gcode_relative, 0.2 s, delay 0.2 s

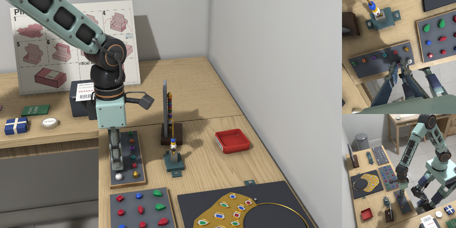R 456 65 42, -1 0 -100, -12 -99 0, 11. Base. Camera 404 -637 594, 22 82 -52, 96 -27 -2

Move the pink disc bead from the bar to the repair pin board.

G91 G1 X-0.6 Y0.2 Z-0.4 A0.0 B0.0 C0.0 S5.7
